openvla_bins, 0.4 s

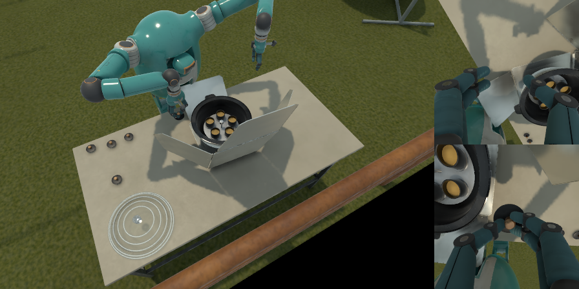R -191 -159 1189, 1 52 85, -82 50 -29, 6, tips 0 -10 145, 12 13 146, -12 12 146. L 210 -434 1263, 1 52 86, 5 86 -51, 51, tips 0 35 146, 12 -33 147, -12 -34 147. Base. Camera 1185, 0 -52 -85

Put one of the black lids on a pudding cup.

215 138 146 128 115 107 0 128 128 128 128 128 128 128 128 128 128 128 128 128 128 128 104 128 128 128 128 128 128 128 128 128 128 128 128
